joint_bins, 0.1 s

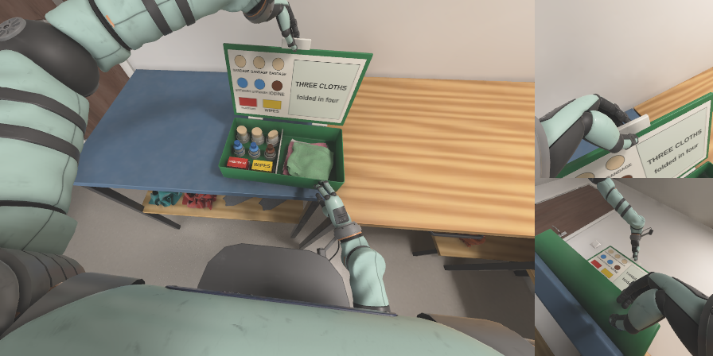R joints -29 2 -16 129 92 -21 -85, 353 -113 862, 76 33 -55, 51 22 83, 20, tips 13 23 104, 18 55 105, 4 55 105. L joints 96 44 -65 83 91 -63 88, 626 -5 1113, 1 -53 -85, -100 6 -5, 14, tips 13 -26 105, 18 -52 105, 4 -52 105. Torso joints 236. Base. Head 6 54. Camera 131 7 1341, 46 6 -88, 10 -99 -1

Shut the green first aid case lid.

128 128 128 128 128 128 128 67 128 128 128 128 128 128 128 128 128 127 133 128 141 118 129 139 44 128 128 128 128 128 128 128 128 128 128 128 128 128 128 128
